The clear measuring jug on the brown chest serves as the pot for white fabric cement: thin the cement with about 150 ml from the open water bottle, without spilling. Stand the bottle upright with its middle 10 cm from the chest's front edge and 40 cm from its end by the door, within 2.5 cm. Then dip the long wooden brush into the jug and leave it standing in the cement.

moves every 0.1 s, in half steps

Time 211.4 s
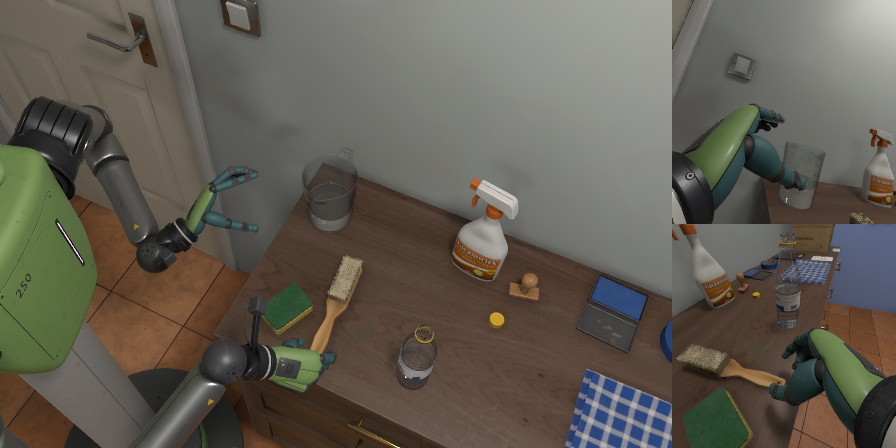C557 R494796368522580556593500463029t515517624i515578625m506543575r490540566l478539560e404786293 L462772438598516514499570428095t515509624i521398626m504398625r487398622l472399604e372769484

R501520510
R501534514
R502542517
R501542514
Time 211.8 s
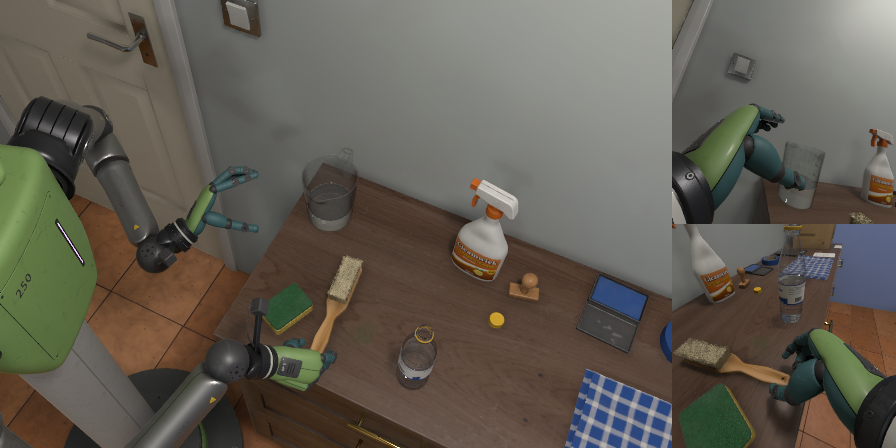C557 R494803371522580556593500463029t515517624i515578625m506543575r490540566l478539560e402788295 L462773438598516514499570428095t515509624i521398626m504398625r487398622l472399604e372769484

R501538510
R500530504
R500522500
R500512500
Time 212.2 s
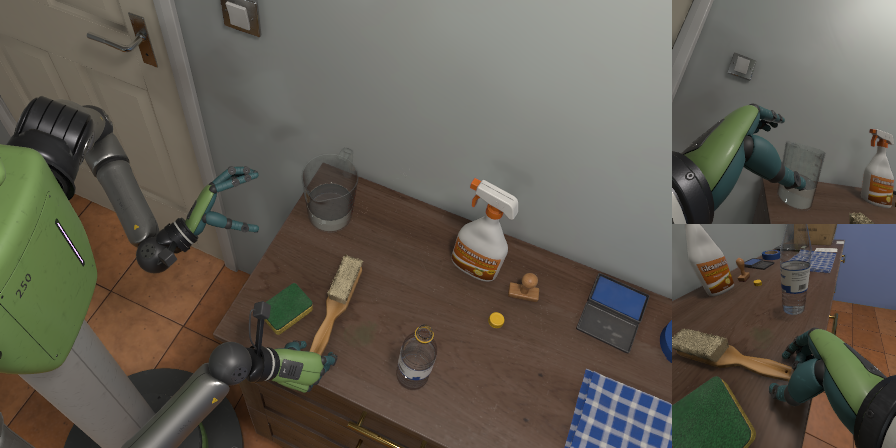C557 R495809372522580556593500463029t516516624i515577625m506543575r490540566l478539560e400788296 L462773438598516514499570428095t515509624i521398626m504398625r487398622l472399604e372769484

R500510500t499500500
R500510500 L500500500
hold
Rt498500500
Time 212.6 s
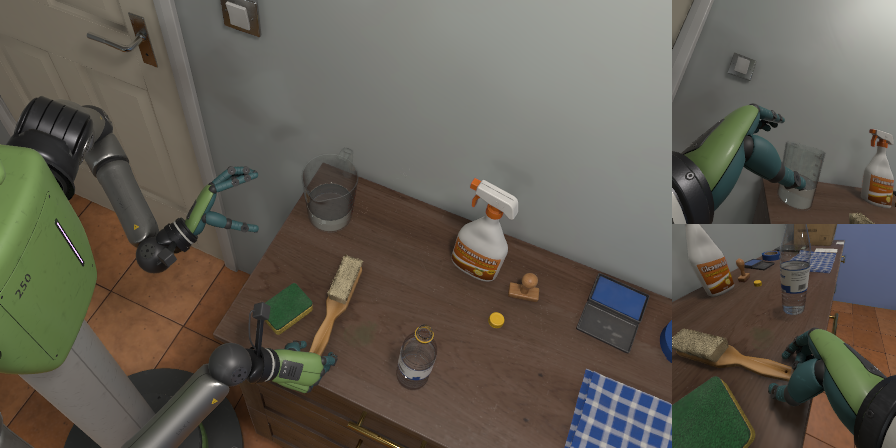C557 R495809372523580556593500463029t516516624i515577625m506543575r490540566l478539560e400789296 L462772438598516514499570428095t515509624i521398626m504398625r487398622l472399604e372769484

hold
Rt498503500i499498500
R500506500t499505500i500496500
R500504500
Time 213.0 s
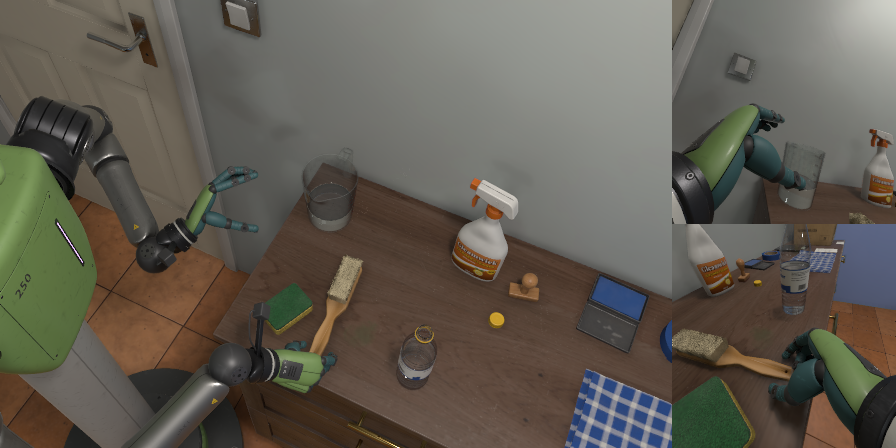C557 R495809372522580556593500463028t516517624i515577625m506543575r490540566l478539560e400789296 L462772438598516514499570428095t515509624i521398626m504398625r487398622l472399604e372769484

Rt499505500
Rt499504500i500496500
Rt498504500i499496500
Rt498504500i499496500
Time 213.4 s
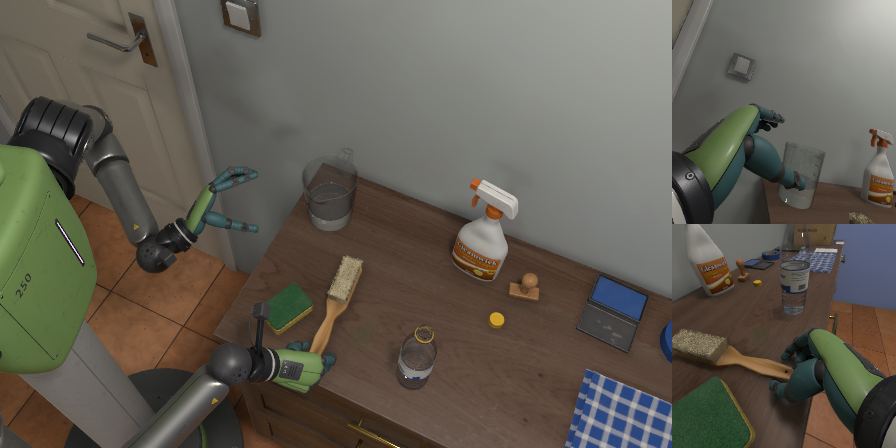C557 R495809372522580556593500463023t517521625i516574625m506543574r490540566l478539560e400789296 L462772438598516514499570428095t515509624i521398626m504398625r487398622l472399604e372769484

Rt498505500i499495500
R498504499t499505500i500495500
Rt499505500i500494500
Rt499505500i500494500
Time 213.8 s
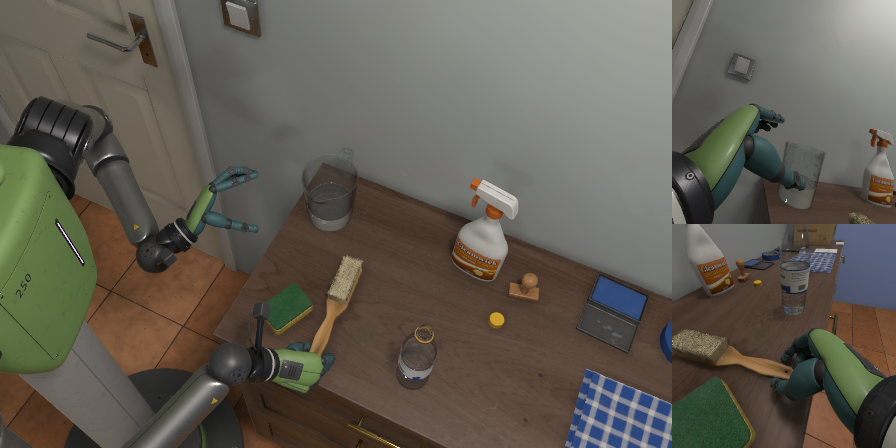C557 R495809372523580556593500463016t516526625i515571626m506543574r490540566l478539560e400789296 L462772438598516514499570428095t515509624i521398626m504398625r487398622l472399604e372769484

Rt499505500i500494500
Rt499506500i500493500
Rt499505499i500493499
Rt499502499i500496499
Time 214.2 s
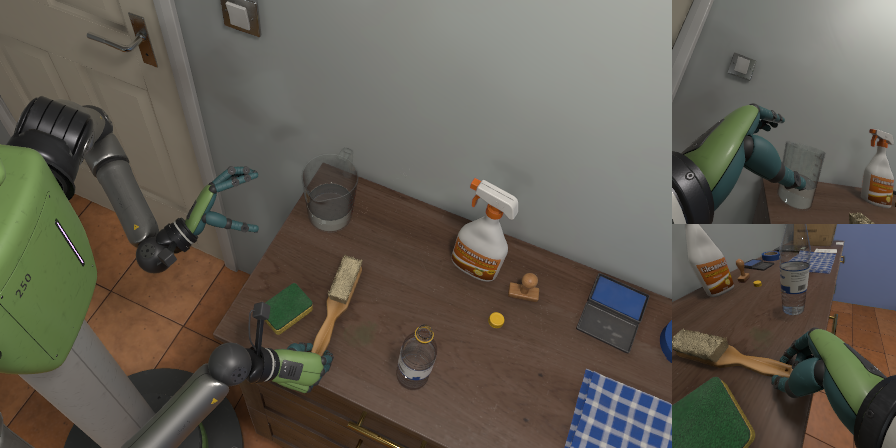C557 R495809372523580556593500463011t516530625i515567626m506543574r490540566l478539560e400789296 L462772438598516514499570428095t515509624i521398626m504398625r487398622l472399604e372769484

Rt500509497i501489497m500500498r500500499l500500499
Rt500517494i502483494m500500497r500500497l501500497
R499504502t501521493i503478493m500500497
R499500502i503479493m500500497r500500497
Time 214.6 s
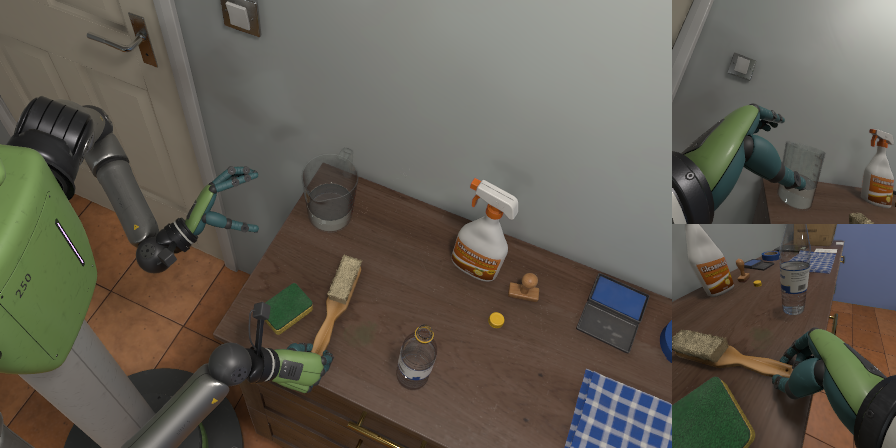C557 R495809372523580556593500463009t516531624i515565625m506544572r490540564l479539557e400789296 L462772438598516514499570428095t515509624i521398626m504398625r487398622l472399604e372769484

R499496502m500500497r500500497l501501497e507496495
R501484503m500500497
R502472504t501514496i502486496m500500497r500500497
R504460509t501509498i501491498m500500497r500501497l500500498
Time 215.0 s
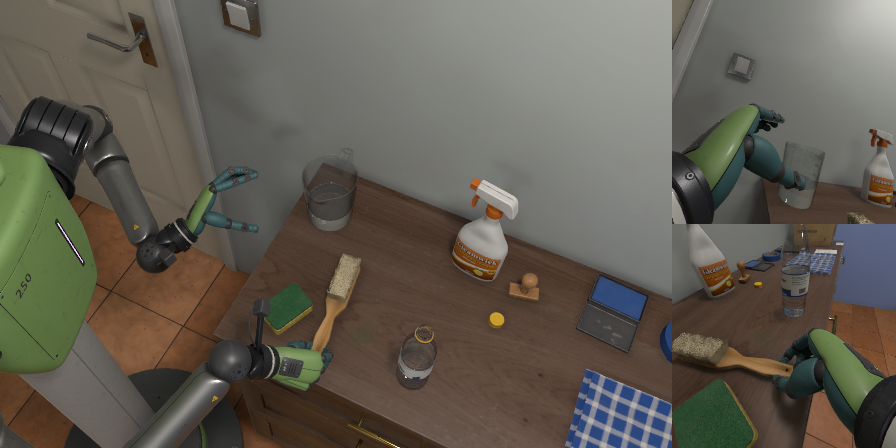C557 R495806373522580556593500463009t515531624i515565626m506544568r490540561l479540555e402788296 L462772438598516514499570428095t515509624i521398626m504398625r487398622l472399604e372769484

R505446512m500500497l500500498
R507434520500498500500m500500497r500501497l500500498
R510426527503496499500i501490497m500500497l500501498e544486521
R516420537504494500500e552480526
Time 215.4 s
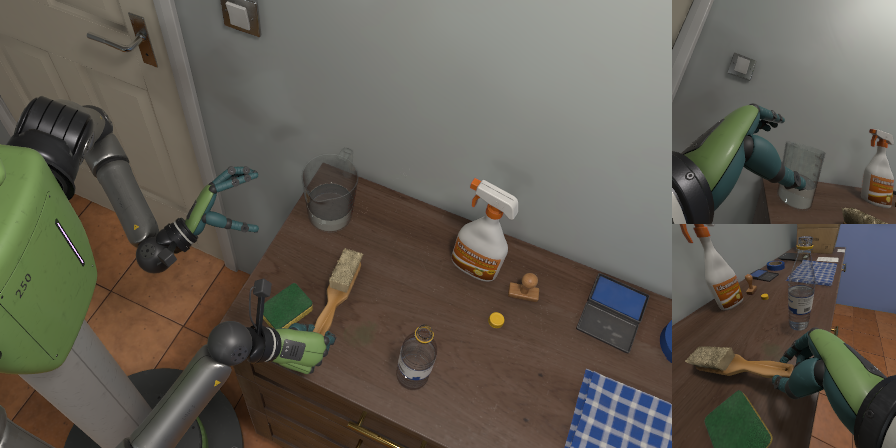C557 R496793377522579557593500464010t515530625i515565626m507544565r490541557l479540552e408786300 L462772438598516514499570428095t515509624i521398626m504398625r487398622l472399604e372769484

R519414543506492501500m500501498r500501499e567470520
R521412551507490500500e576460516
R521414551510488499500t501512497r499502499l500501499e569460521
R521412551513486498500t501511497e561460526
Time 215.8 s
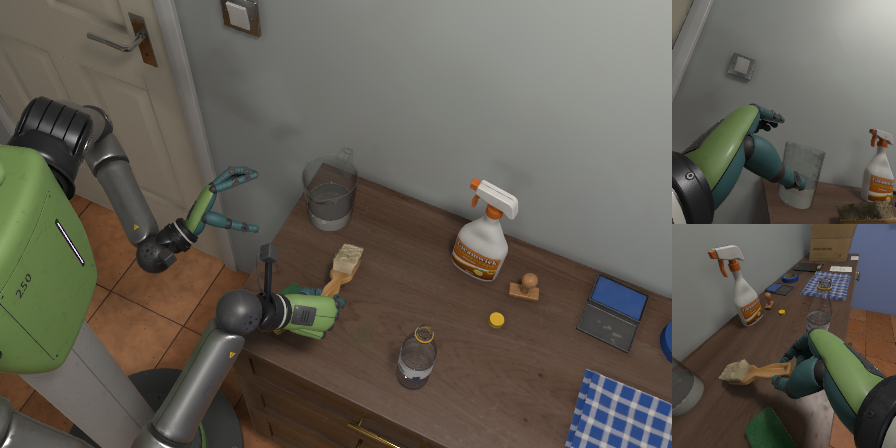C557 R501774388518576562596502471010t516530625i515565625m507545563r490542556l478541551e423778305 L462772438598516514499570428095t515509624i521398626m504398625r487398622l472399604e372769484

R519410548513486498500e566450510
R516408540513486498500t501510497e566444501
R514404531513484498500t501511497i502490497e565436491
R510402522512484500500t501513496i502488496e557436489
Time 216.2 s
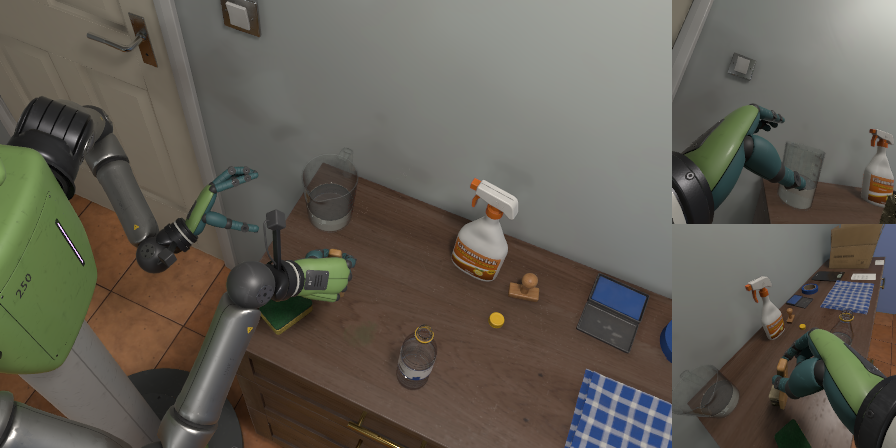C557 R504754397511570571598503482010t516530624i515565625m507545563r490543556l478542551e437767306 L462772438598516514499570428095t515509624i521398626m504398625r487398622l472399604e372769484

R508398514512486500500t501515496i502486496e557428482
R503394506512486500500t502517495i502484496e550428481
R500392500512486500500t503519494i503482495e547422474
R500390500511486497500t503521493i504480493e543414469
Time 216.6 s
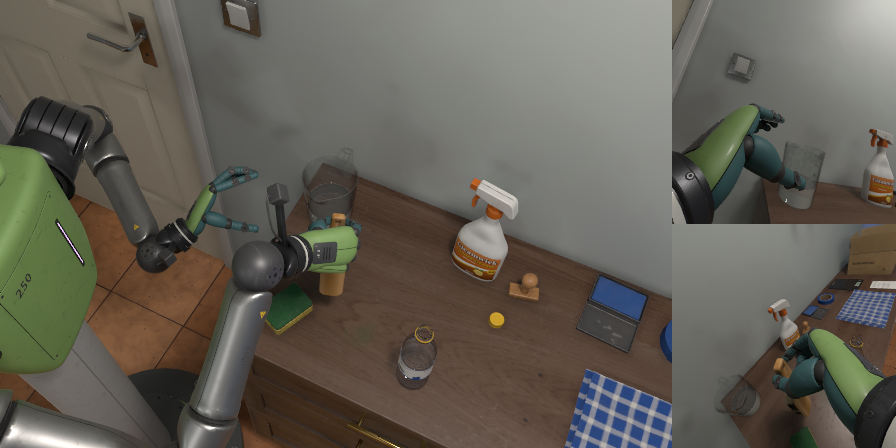C557 R505731399504563577600504492009t515531624i515565626m507545563r490543556l478542551e448751302 L462772438598516514499570428095t515509624i521398626m504398625r487398622l472399604e372769484

R502394501511488497500e537416475
R501408510510488499500t502520493i503480493e527436497
R500422521510488499500
R501442535512488500500
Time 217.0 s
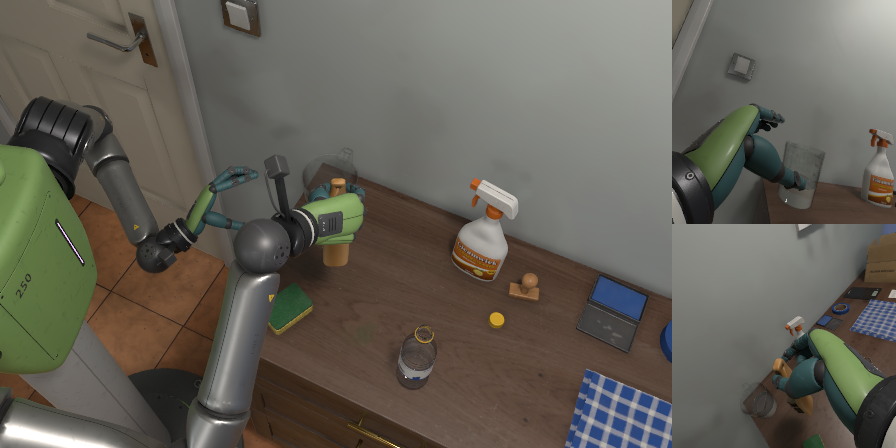C557 R505710402497557582600502502009t516531624i516565625m507545563r490543556l478542551e455736301 L462772438598516514499570428095t515509624i521398626m504398625r487398622l472399604e372769484

R501460547512488500500
R500480560510490499500e508484537
R499498573510490499500e510472527
R500514583509490501500e511464520
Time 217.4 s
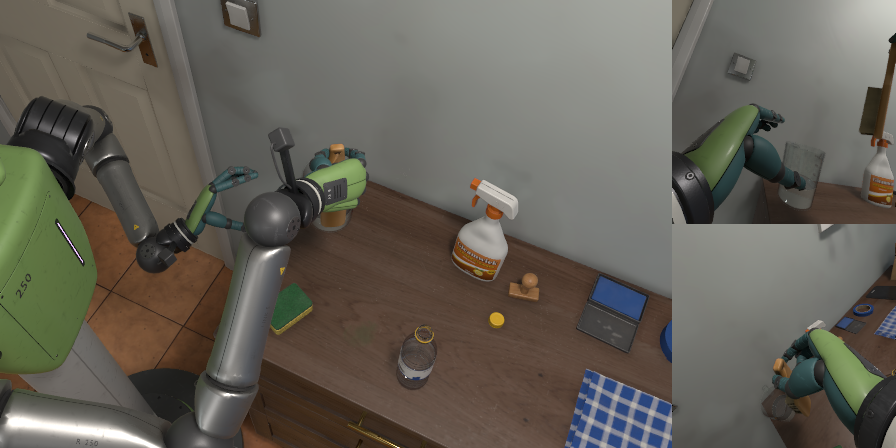C557 R505705415490551585599502510009t516531624i516565625m507545563r490543556l478542551e457731308 L462772438598516514499570428095t515509624i521398626m504398625r487398622l472399604e372769484

R500528588507492500500e510460522
R499532582507494500500e509464524
R499532573507494500500e507466525
R501526558505496499500e505472524
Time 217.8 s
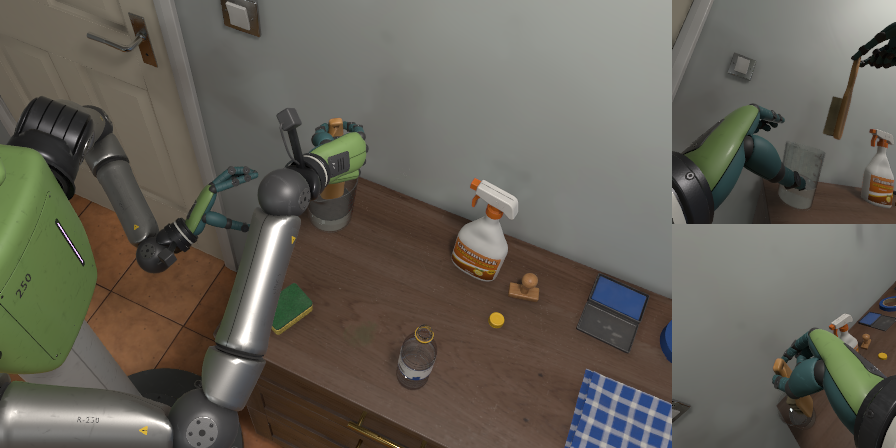C557 R505711432485546587599501516009t515531624i516565625m507545563r490543556l478542551e459723313 L462772438598516514499570428095t515509624i521398626m504398625r487398622l472399604e372769484

R501520547504498500500e504476521
R499514534504498500500e502482517
R501510522e501486510
R501506510
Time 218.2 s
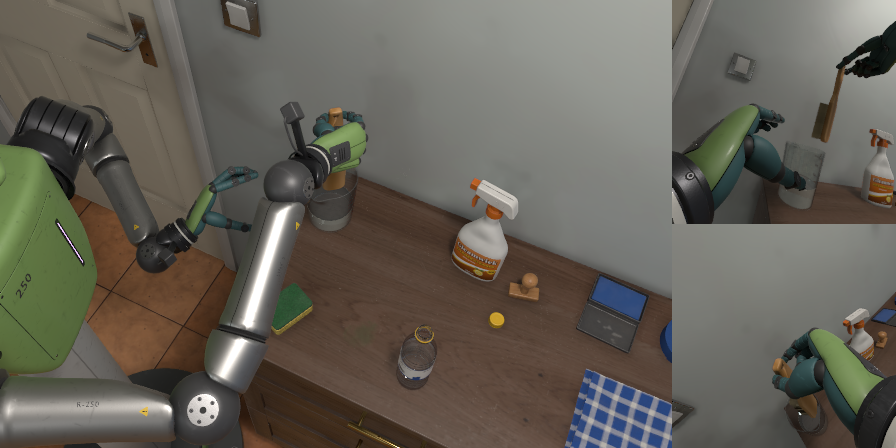C557 R505714440484544588598500518009t515531624i516565625m507545563r490543556l478542551e460719317 L462772438598516514499570428095t515509624i521398626m504398625r487398622l472399604e372769484

R501502503t504520493
hold
hold
R498502508e501494503
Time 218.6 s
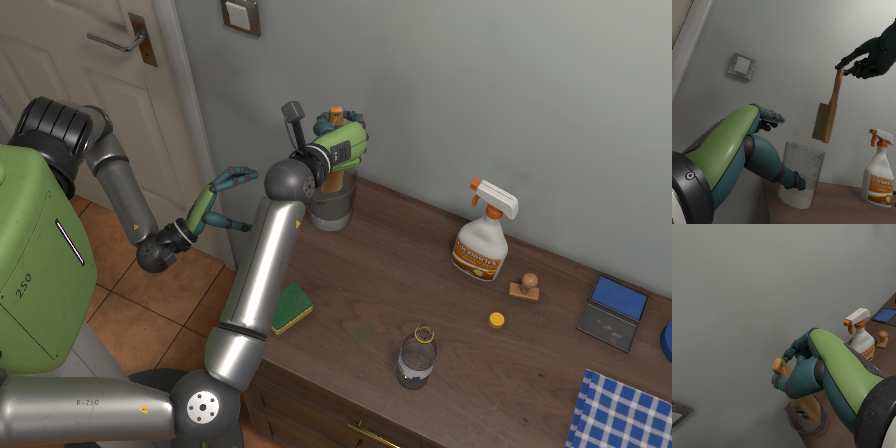C557 R505714441484544588598500518009t517531624i516565625m507545563r490543556l478542551e460719317 L462772438598516514499570428095t515509624i521398626m504398625r487398622l472399604e372769484

R494504518501500498500e502486508
R491510527e501482514
R490518533499500497500e501482519
R492532530e499488518
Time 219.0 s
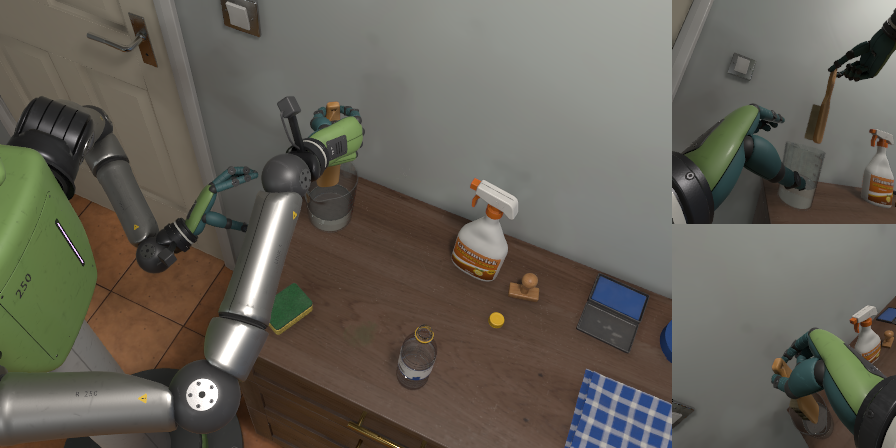C557 R503716446484544588598499518009t517531624i516565625m507545563r490543556l478542551e460715320 L462772438598516514499570428095t515509624i521398626m504398625r487398622l472399604e372769484

R494546522501500498500e499496509
R498560511e500502500
R501570503e499508497
R501574498t501521493e498526496
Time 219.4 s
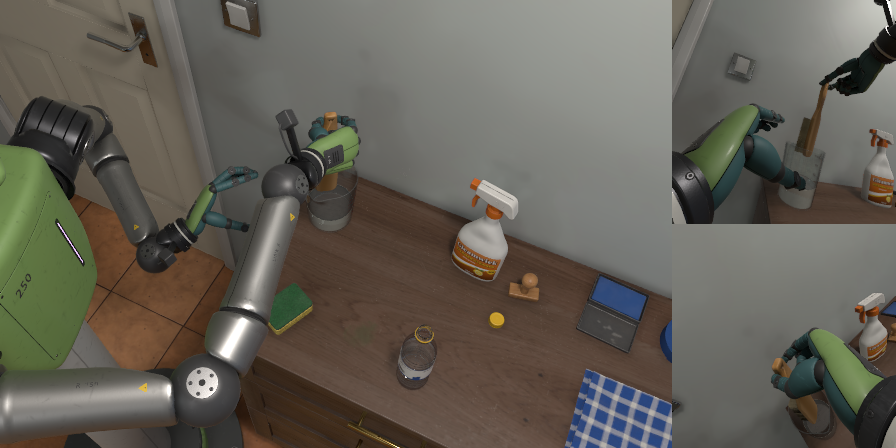C557 R502729449484544589598498518009t517531624i516565625m507545563r490543556l478542551e460716321 L462772438598516514499570428095t515509624i521398626m504398625r487398622l472399604e372769484

R501574498502502501500e494544499
R500574500
R500572500502500501500
R500564500503500499500
